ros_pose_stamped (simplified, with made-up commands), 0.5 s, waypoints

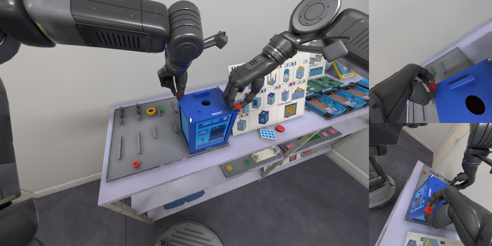R 489 -80 222, 1 -3 -100, -27 96 -3, 16, tips 15 32 123, 24 64 125, 6 63 124, -10 40 63, -21 39 57. L 523 120 219, 0 -2 -100, -81 -58 1, 14, tips 16 -33 123, 24 -64 125, 5 -61 124, -10 -40 63, -21 -39 57. Base. Head 12 38. Camera 156 16 471, 67 16 -73, 20 -98 -3
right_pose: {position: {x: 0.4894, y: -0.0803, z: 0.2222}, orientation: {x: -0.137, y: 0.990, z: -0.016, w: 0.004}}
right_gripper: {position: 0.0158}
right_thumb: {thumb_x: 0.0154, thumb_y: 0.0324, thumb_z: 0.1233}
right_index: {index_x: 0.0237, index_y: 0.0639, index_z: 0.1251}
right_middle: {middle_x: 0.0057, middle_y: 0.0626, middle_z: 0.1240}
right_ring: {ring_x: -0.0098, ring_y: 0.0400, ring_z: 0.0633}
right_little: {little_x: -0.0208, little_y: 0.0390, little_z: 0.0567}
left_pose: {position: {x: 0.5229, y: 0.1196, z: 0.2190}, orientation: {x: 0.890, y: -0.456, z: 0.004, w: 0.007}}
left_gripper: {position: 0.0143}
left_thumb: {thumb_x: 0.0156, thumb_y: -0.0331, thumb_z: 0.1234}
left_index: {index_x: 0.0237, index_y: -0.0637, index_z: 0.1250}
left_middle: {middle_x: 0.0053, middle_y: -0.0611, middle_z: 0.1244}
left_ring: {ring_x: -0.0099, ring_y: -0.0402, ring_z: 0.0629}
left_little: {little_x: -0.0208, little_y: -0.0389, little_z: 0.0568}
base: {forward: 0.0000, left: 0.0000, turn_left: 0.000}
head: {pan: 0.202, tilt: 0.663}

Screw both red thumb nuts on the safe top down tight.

right_pose: {position: {x: 0.4890, y: -0.0784, z: 0.2222}, orientation: {x: 0.381, y: 0.924, z: -0.009, w: 0.011}}
right_gripper: {position: 0.0011}
right_thumb: {thumb_x: 0.0184, thumb_y: 0.0611, thumb_z: 0.1114}
right_index: {index_x: 0.0207, index_y: 0.0459, index_z: 0.1181}
right_middle: {middle_x: 0.0053, middle_y: 0.0489, middle_z: 0.1189}
right_ring: {ring_x: -0.0097, ring_y: 0.0398, ring_z: 0.0583}
right_little: {little_x: -0.0205, little_y: 0.0391, little_z: 0.0528}
left_pose: {position: {x: 0.5224, y: 0.1205, z: 0.2194}, orientation: {x: 0.540, y: -0.841, z: 0.008, w: 0.005}}
left_gripper: {position: 0.0000}
left_thumb: {thumb_x: 0.0156, thumb_y: -0.0500, thumb_z: 0.1176}
left_index: {index_x: 0.0220, index_y: -0.0548, index_z: 0.1220}
left_middle: {middle_x: 0.0053, middle_y: -0.0534, middle_z: 0.1216}
left_ring: {ring_x: -0.0098, ring_y: -0.0403, ring_z: 0.0580}
left_little: {little_x: -0.0207, little_y: -0.0397, little_z: 0.0530}
base: {forward: 0.0000, left: -0.0002, turn_left: -0.001}
head: {pan: 0.195, tilt: 0.663}
